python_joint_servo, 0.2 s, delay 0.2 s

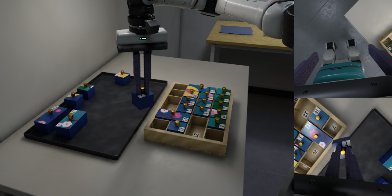R joints 72 98 -62 108 96 -99 -54, 323 -511 147, 0 0 -100, 91 -41 0, 12. L joints 137 4 -88 85 -43 98 -95, 301 -53 362, 0 0 -100, 0 -100 0, 128. Torso joints 364. Base. Camera 698 57 484, -50 -72 -48, -82 57 -1
right.servo_j([1.257, 1.705, -1.075, 1.891, 1.669, -1.735, -0.943])
right.gripper.move(0.012)
left.servo_j([2.389, 0.063, -1.540, 1.476, -0.759, 1.705, -1.654])
left.gripper.move(0.128)
torso.move(0.364)
base.move(0.000, 0.000, 0.000)

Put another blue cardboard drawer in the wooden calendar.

right.servo_j([1.245, 1.736, -1.062, 2.058, 1.707, -1.714, -1.332])
right.gripper.move(0.001)
